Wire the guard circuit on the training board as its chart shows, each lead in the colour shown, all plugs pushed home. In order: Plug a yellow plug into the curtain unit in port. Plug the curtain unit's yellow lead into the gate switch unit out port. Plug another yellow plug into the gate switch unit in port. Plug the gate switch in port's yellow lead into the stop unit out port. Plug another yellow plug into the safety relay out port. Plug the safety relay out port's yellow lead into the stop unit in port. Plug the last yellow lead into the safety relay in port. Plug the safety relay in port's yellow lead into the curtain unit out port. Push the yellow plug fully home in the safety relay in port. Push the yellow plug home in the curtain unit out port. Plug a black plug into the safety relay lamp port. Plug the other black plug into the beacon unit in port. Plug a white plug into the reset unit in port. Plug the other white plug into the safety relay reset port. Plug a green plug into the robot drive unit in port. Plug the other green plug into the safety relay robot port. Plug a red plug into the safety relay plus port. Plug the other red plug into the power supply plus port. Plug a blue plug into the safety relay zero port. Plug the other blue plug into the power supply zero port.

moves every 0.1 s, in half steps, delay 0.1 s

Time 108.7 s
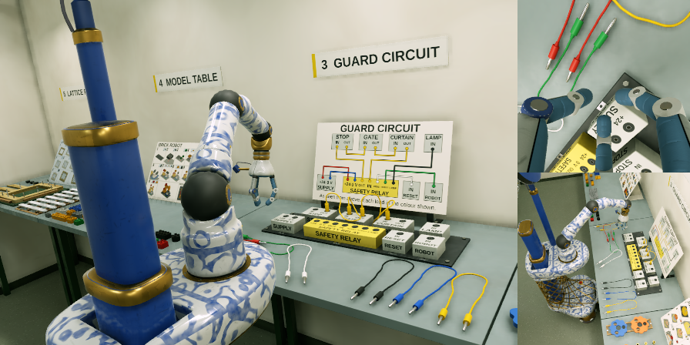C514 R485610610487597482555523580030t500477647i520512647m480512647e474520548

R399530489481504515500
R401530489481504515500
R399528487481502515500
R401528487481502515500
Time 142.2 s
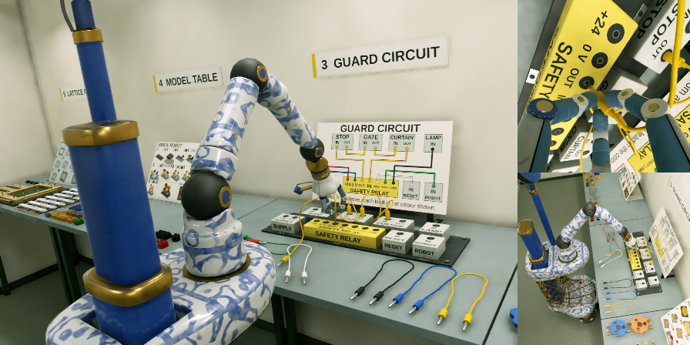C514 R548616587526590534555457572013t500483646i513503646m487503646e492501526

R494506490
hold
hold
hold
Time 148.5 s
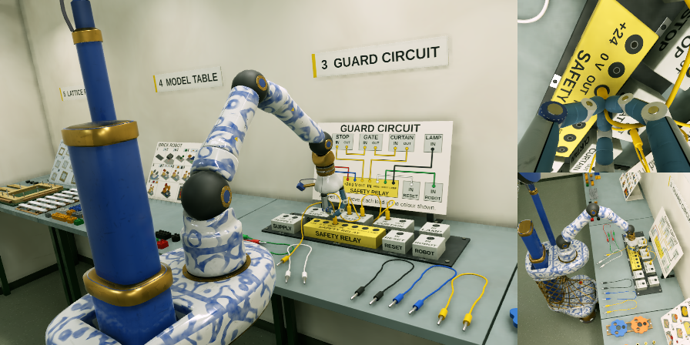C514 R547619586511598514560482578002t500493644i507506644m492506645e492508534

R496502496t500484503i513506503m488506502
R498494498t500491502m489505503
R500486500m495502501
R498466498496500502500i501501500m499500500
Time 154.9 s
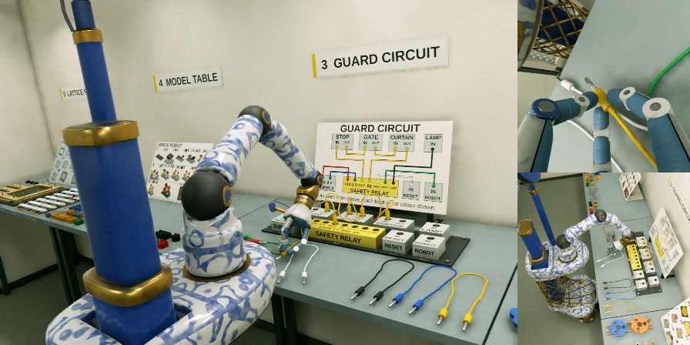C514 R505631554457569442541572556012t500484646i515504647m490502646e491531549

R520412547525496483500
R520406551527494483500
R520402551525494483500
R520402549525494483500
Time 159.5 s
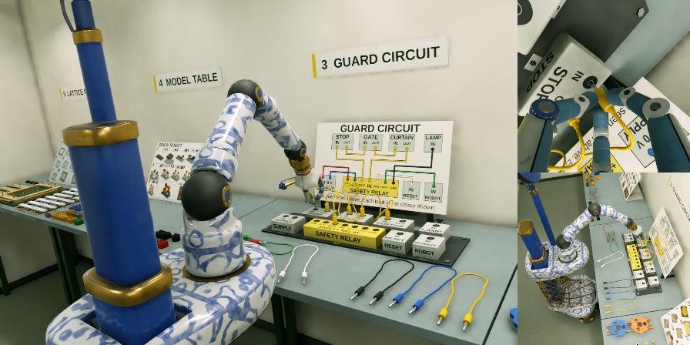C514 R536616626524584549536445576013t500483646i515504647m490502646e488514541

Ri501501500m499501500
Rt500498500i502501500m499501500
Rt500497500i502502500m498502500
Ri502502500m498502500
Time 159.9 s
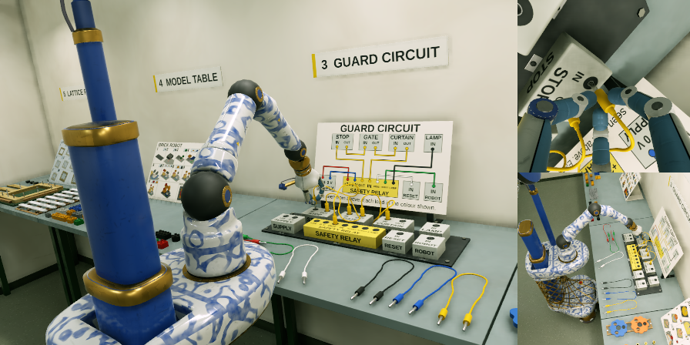C514 R536616626524584549536445576016t500482646i517505647m488502646e488514541

Rt500501500m497503500
Rt500501500i501501500m497503500
Ri500502500m497504500
Ri499502499
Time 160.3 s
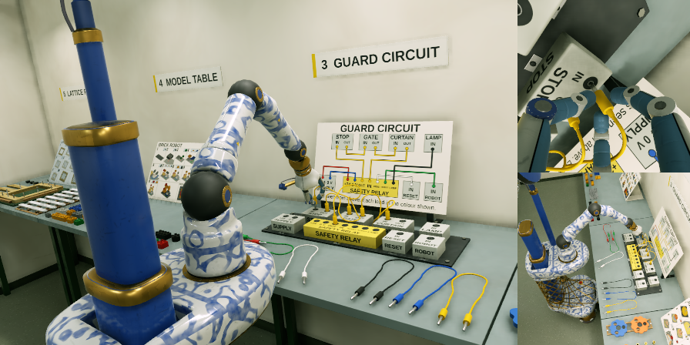C514 R536616626524584549536445576021t500481646i518507647m484506646e488514541

R500498500m499503500
R500496500498500500500i499502500
R502490502488500507500
R500484504475500513500
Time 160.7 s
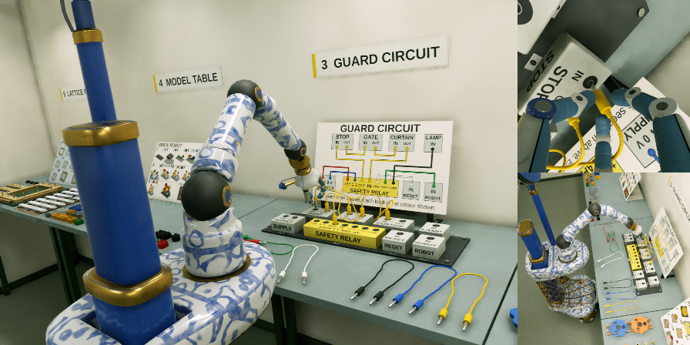C514 R536615626522586546537449577022t500481646i517509647m484509646e487515542

R498482506469500516500
R498486506467502516500m500501501
R500490506467502516500
R498492506471500515500
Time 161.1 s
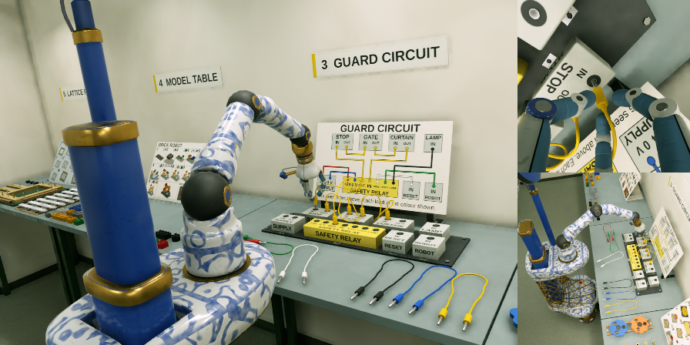C514 R536613627513595527542470586022t500481646i517510647m484509646e486521546

R498494502482500509500
hold
hold
hold
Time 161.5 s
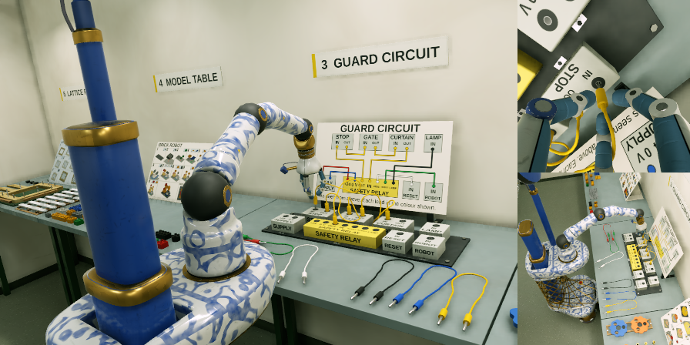C514 R535612627508598516543482588022t500481646i517510647m484509647e489531550

hold
R506500496t500502500i498499500m502499500
R510500494500498502500t500505500i495498500m505497500
Ri495497500
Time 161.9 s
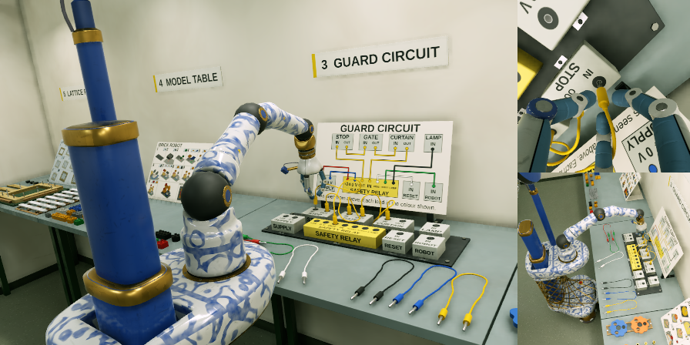C514 R536612626508598516543482589020t500482646i516509647m485509647e489531550

Rt500505500i495497500m505497500
R498500500t500501500i498499499m502499499
R496502500t500506497i492495495m509495495
R494506498t500502500i498499500m502499500
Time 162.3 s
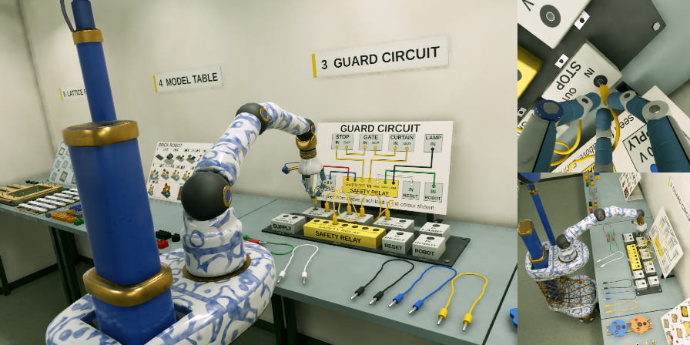C514 R536612626507598516542482589009t500487646i511506646m490506646e490531549

R494510498t500503499i496498498m504498498
R498516500t500502499i495498498m505498498
R500522500t500504498i493497497m507497497
R498526500498500500500t500504498i492497497m507497497
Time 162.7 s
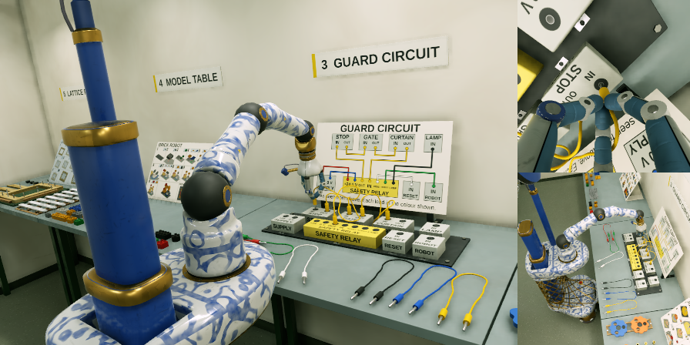C514 R536614626507598516542482589002t500491645i509504645m492503645e490531550

R498526500t500505498i491497496m508497496
R498532500i490497495m510497495
R498536500t500506497i489496495m511496495
Ri489496494m511496494
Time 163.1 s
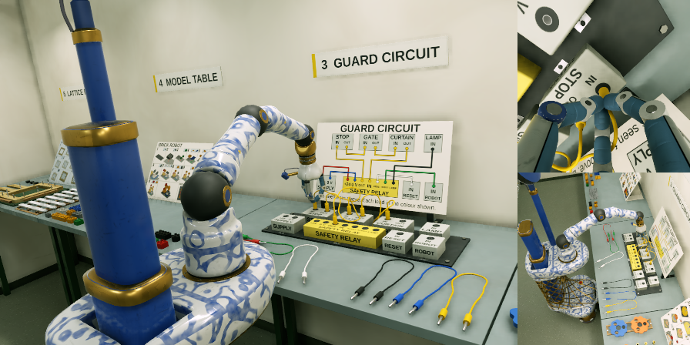C514 R536618626508598516542482589001t500492645i508503645m492502644e490532550

R498516500i490497495m511497495
Rt500505497i491497495m510497495
Rt500504498i491497496m510497496
hold
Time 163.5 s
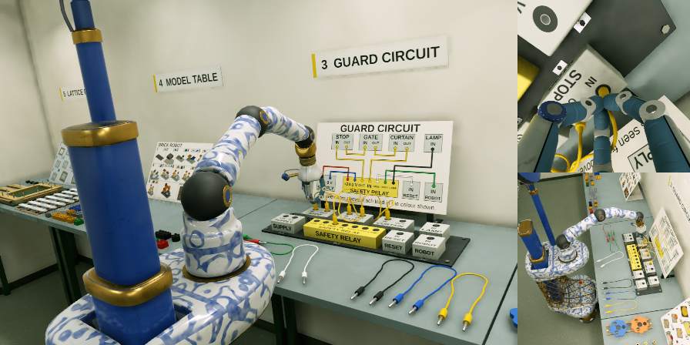C514 R536618626508598516542482589000t500492645i508502644m492502644e490533550

hold
R498512500t500501499i495500498m505500498
R498508500t500492501i504505501m496505501
R498506500t500486502i510508502m489509502
R500502502t500487502i512509503m488509503
R500498502i509506502m487510503
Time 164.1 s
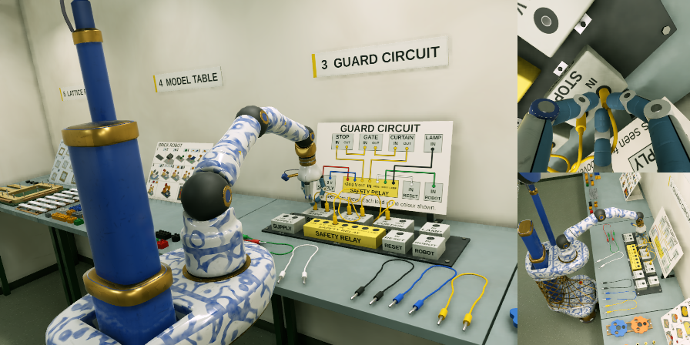C514 R535618626507598516542483589016t500482646i514507646m487506645e490533550

R500490498m493505501
R503466488i501501500m498501500
R511446473496502502500m501499500
R518448451492502504500
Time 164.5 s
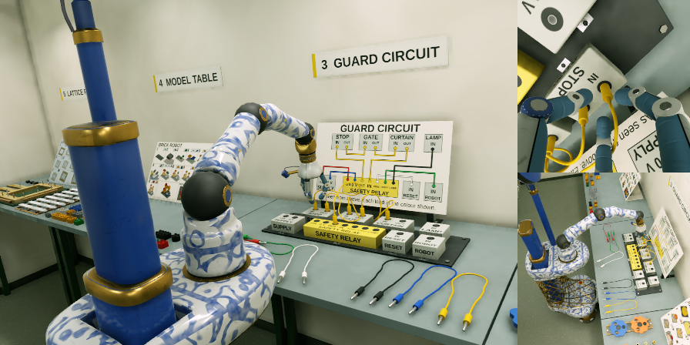C514 R536612623507599515543484589031t500477647i520512647m479512647e490528548

R525466431490502504500
R530480414488502507500
R533488404486504507500e509462474
R537494400486504507500
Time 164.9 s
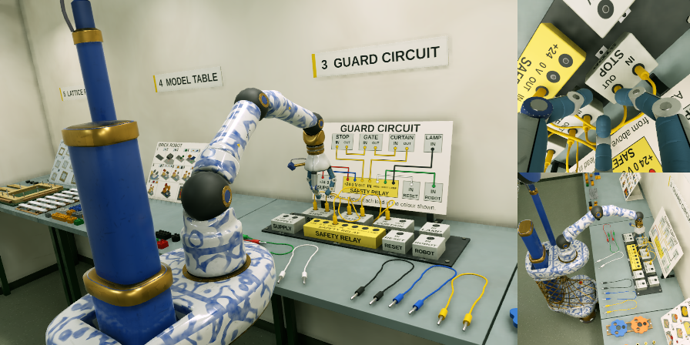C514 R542607608503600508545491589030t500477647i520512647m480511647e491520544

R535494398484504507500
R537496398484504507500
R537498398484502509500
R537500398484502509500
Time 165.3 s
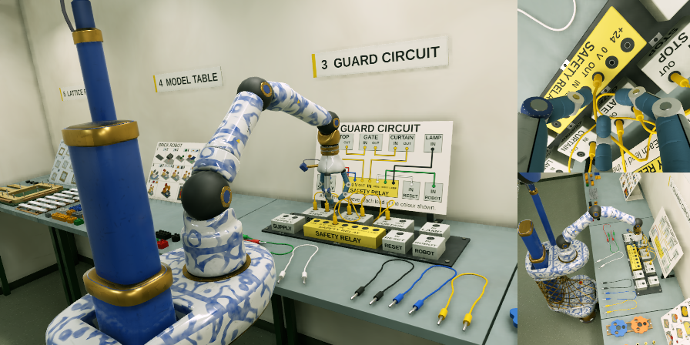C514 R550606583498600497547504588030t500477647i520512647m480512647e496512536

R535502398484504509500
R535508398482504509500
R535512400481502511500
R535516402479502511500
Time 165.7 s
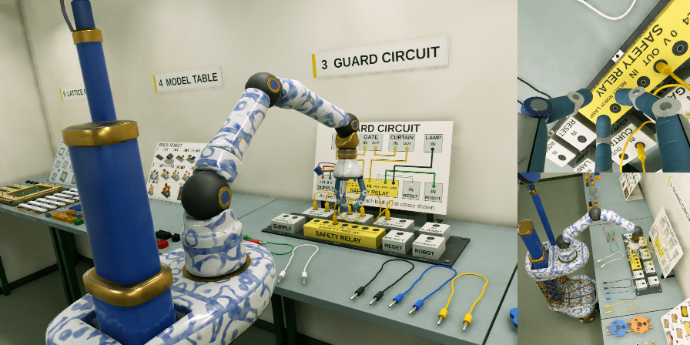C514 R557607563492599487548516586030t500477647i520512647m480511646e500511532

R535518402479504511500e534524496
R535520402481504511500e536528496
R535520400481502511500
R535520400479502511500
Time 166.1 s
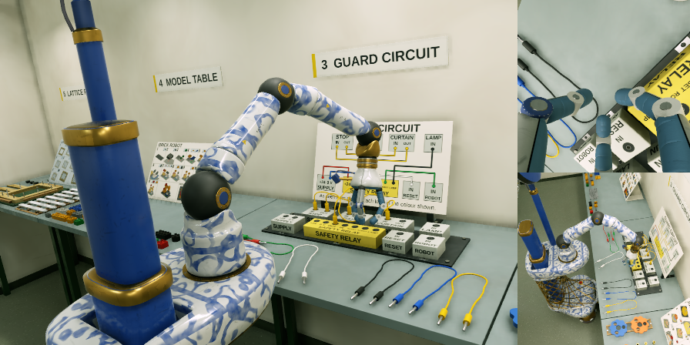C514 R566612538482594471548534581030t500477647i520512647m480511647e510517529

R535520402479502513500
R535522402481502513500
R535522402481502511500
R535520402481502511500
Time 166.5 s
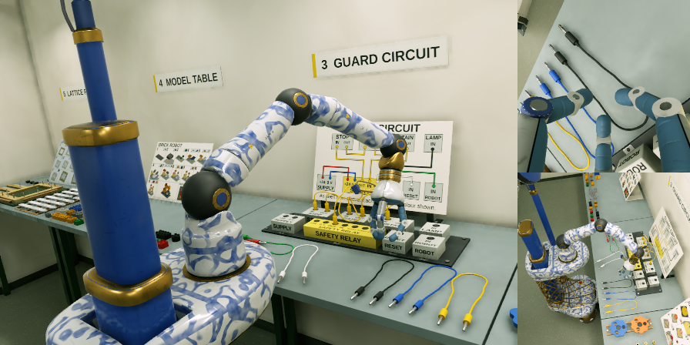C514 R573616519474588459546548575030t500477647i520512647m480511646e518523526

R535520400481502511500
R535522400481502511500
R535522402481502511500
R534522406481502511500
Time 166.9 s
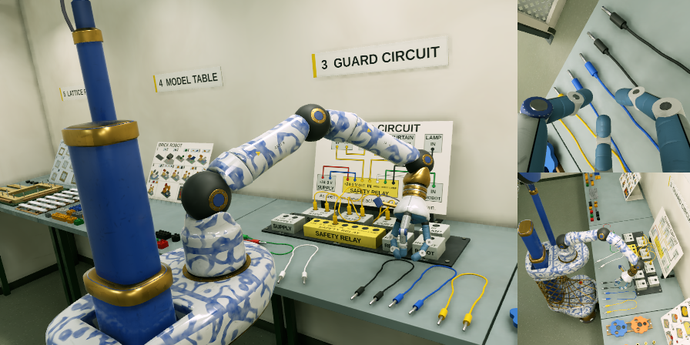C514 R580620497465578448542563566030t500477647i520512647m480511646e528534520

R532522410482502509500
R528522417486500509500
R526524423488500507500
R525524429490500506500
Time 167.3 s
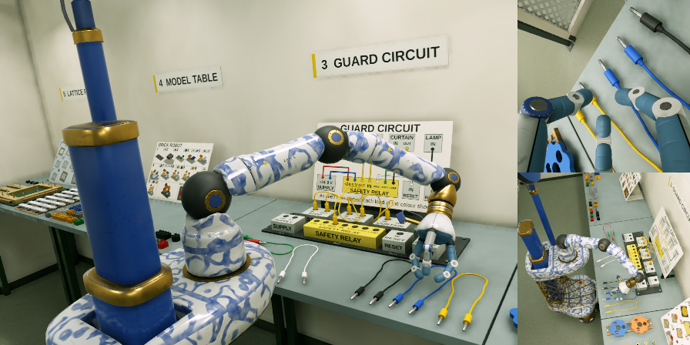C514 R587625477459569440538573557030t500477647i520512647m480511647e538548512

R523522435490500504500
R514514459494500502500
R505506486
hold
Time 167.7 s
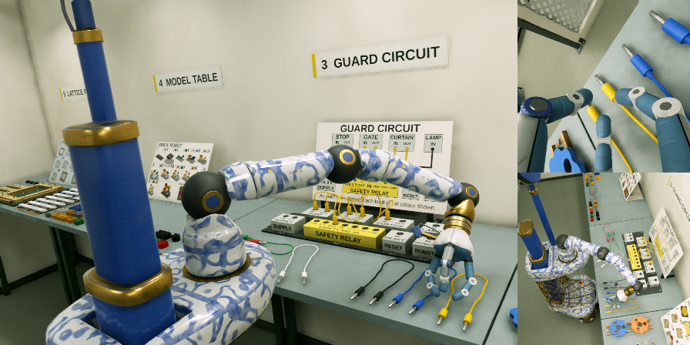C514 R591628466456564437536577553030t500477647i520512647m480511646e542559503

hold
hold
hold
R491512484
R483526471
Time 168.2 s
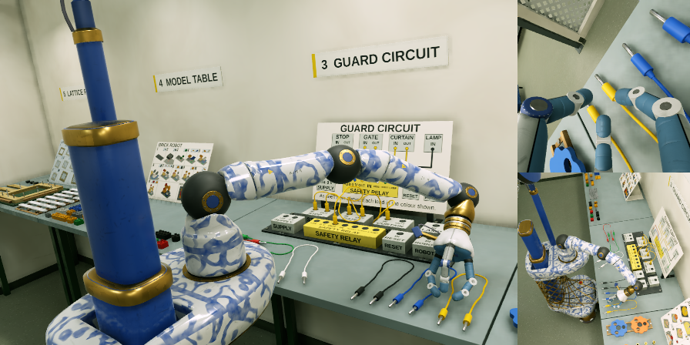C514 R590630465456564437536577553030t500477647i520512647m480511647e542558503

R485528477
R491526488500500498500
R496524494
R498518498
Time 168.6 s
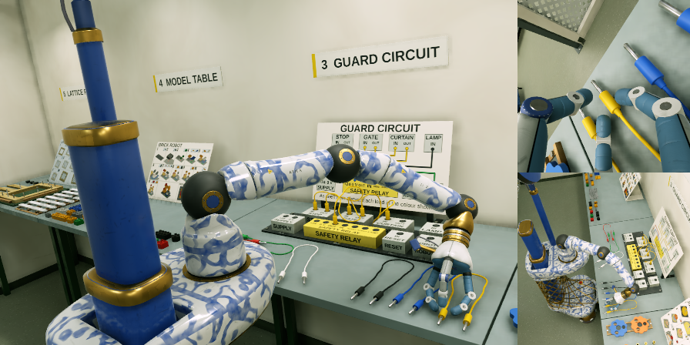C514 R588635461457564437536577553030t500477647i520512647m480511646e542558503

R500510500
Rm500503501
R498506498i501504501m500505501
Ri500506501
Rt500503500i498503501m502503501
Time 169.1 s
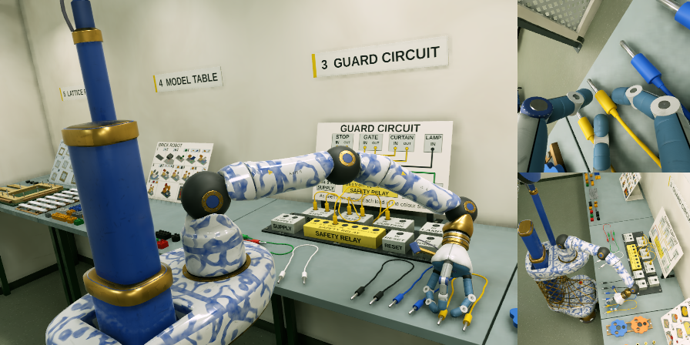C514 R588636461457564437537577553027t500477647i519508646m481508646e542559503

R498504498t500505500i496501501m504502501
Rt500505500m504501501
R500502498t500505500i496501501m504501501
Rt500505500i495501501m504501501
Rt500505500i495500501m505500501
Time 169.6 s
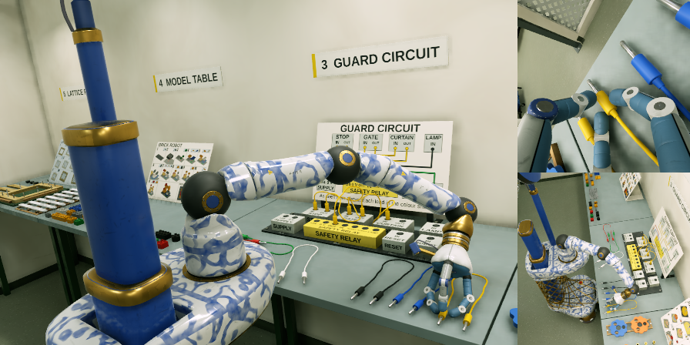C514 R588636461457564437537577553017t500484647i515506646m485506646e542560503

Rt500505500i495499500m505500500
Rt500505500i499502500m501502500
Rt500505500
Rt500505500
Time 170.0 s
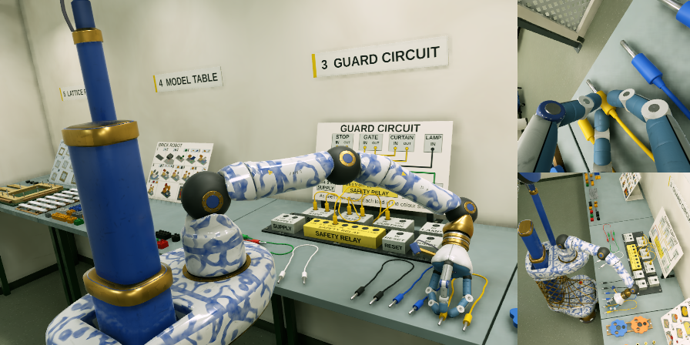C514 R588636461457564437537577553010t500490647i513505647m486505647e542560503

Rt500502499i493498498m506499498
Rt500505496i489495495m511496495
Rt500507495i485493493m514493493
Rt500508495i487495493m513494493
Rt500507496m513495494
Rt500497500m513496494
Ri492498496m508498496
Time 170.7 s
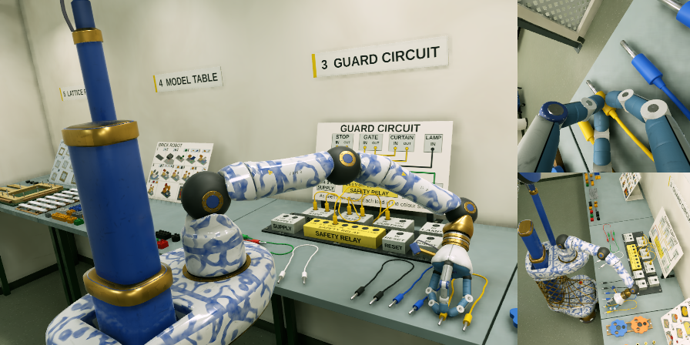C514 R588636461457564437537577553007t500492646i512504647m487504646e542560503

Rt500497500
Rt500496500i492499497
Rm508499497
Rt500496500
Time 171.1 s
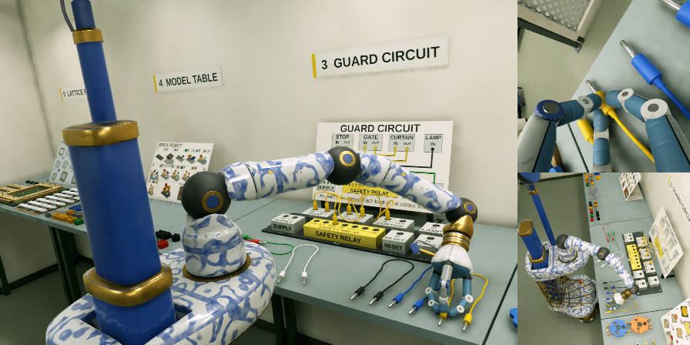C514 R588637461457564437537577553010t500488646i512503646m487503646e542560503

Rt500496500i493499497m506499498
hold
hold
hold
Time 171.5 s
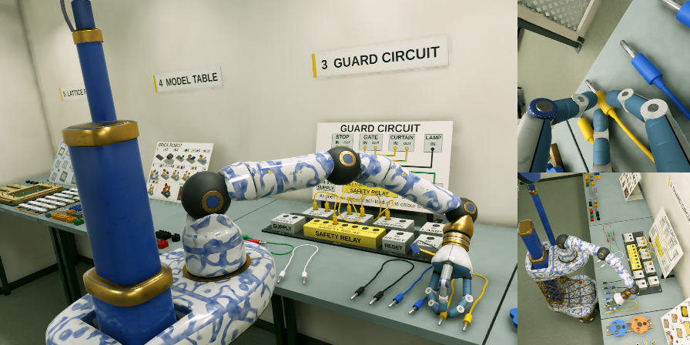C514 R588637461457564437537577553014t500482646i512504647m487504646e542560503

R500492500
R500486500
R500484500e496494510
R500484500e496492508
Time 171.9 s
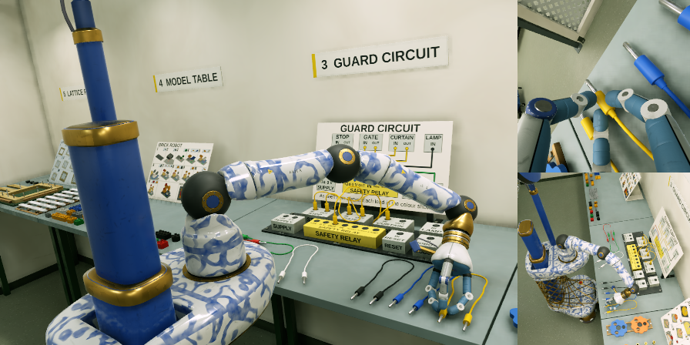C514 R588634461457564437536577553014t500482646i512504647m487503646e542558504

R498490500
hold
hold
hold
R496486502502502500500
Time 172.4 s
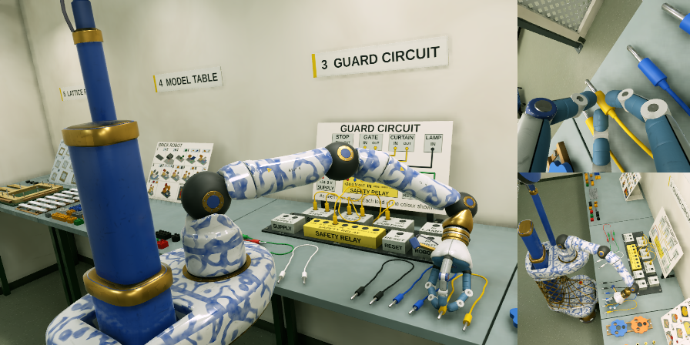C514 R588633461457564437537577553014t500482646i512504647m487503646e542557504

R492470504504506498500
R482454507508512494500
R472442509512516491500
R463430514515520487500
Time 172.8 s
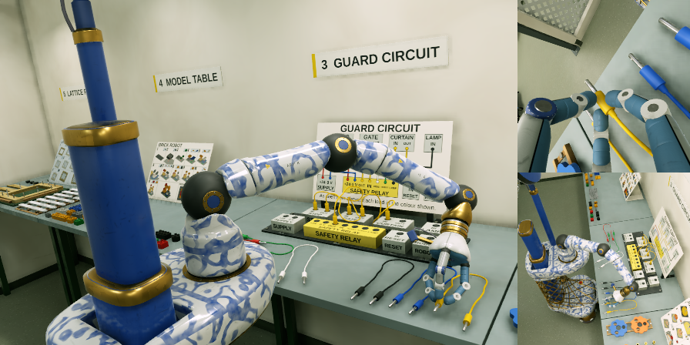C514 R586628462456567441541574554014t500482646i512504647m487503646e541550505

R457422518517526485500
R455416518517528483500
R455414516517528481500
R453414518517528481500
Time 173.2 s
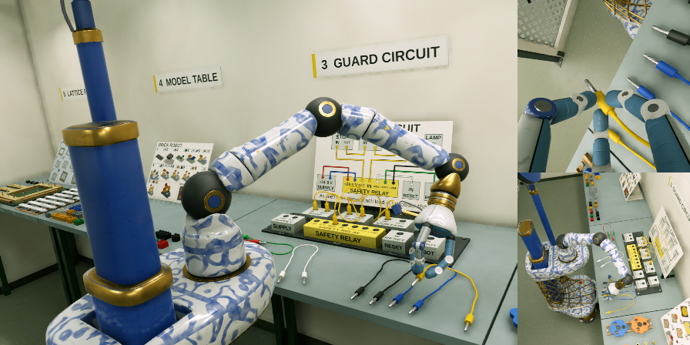C514 R575609467456580460560560553014t500482646i512503647m487503646e530520504

R453412518515528481500e435406487
R455412516515530479500e427412485
R455412518513530479500e421414478
R455412518513528479500e415420472
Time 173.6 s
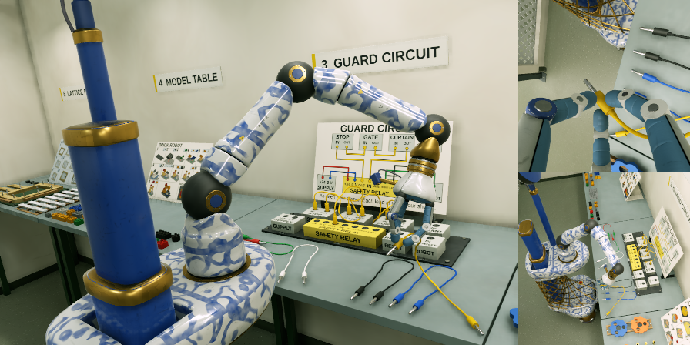C514 R565591471464591479579542544014t500482646i512503647m487503646e514499501

R455412516511528479500
R459410516509526480500
R465408514507524482500
R470406509505522484500
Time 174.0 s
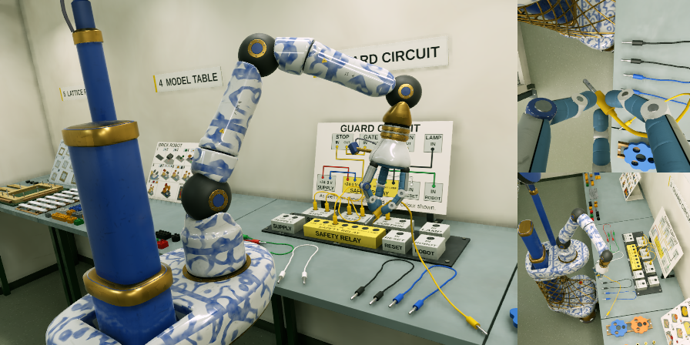C514 R556572475477597492592525530014t500482646i512503647m487503646e493485493

R478404509503518486500
R484404507503514488500
R486404507504514490500
R488402505502514490500
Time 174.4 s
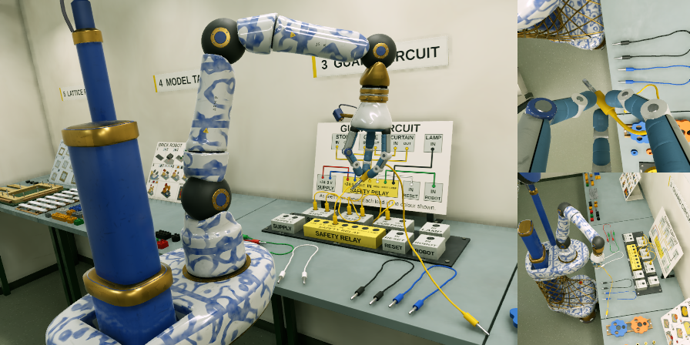C514 R552551477487599497597513519014t500482646i512503647m487503646e478479482

R488402505502512490500
R488406507502510490500
R486412507502508490500
R480428509502502492500
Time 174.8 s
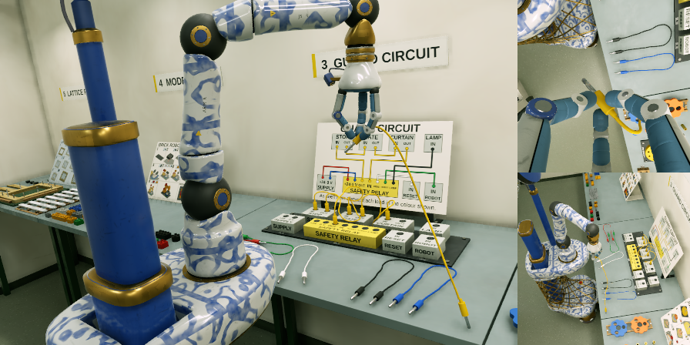C514 R549530478496600499599504510014t500482646i512503647m487503646e471478475

R473446511500492496500
R467470516500480500500
R461490518500472502500
R457502518500466502500
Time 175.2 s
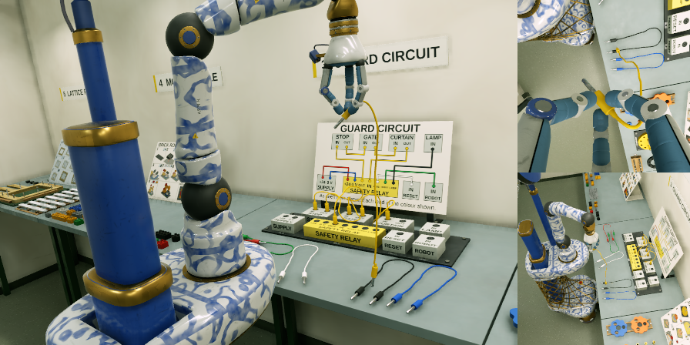C514 R543521481499600500598501519014t500482646i512503647m487503646e465478469

R453506518500464502500
R453508518498464504500
R455508520498462504500
R457512522500464504500
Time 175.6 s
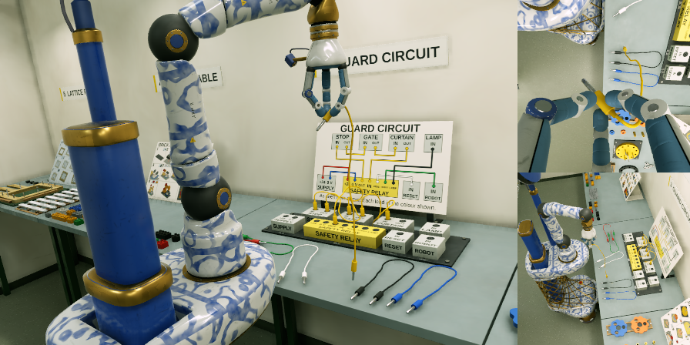C514 R534522484498600498591502542014t500482646i512503647m487503646e460478462

R459516522500466502500
R469528528502472500500
R482542537504480500500
R496558546504488498500e506500492
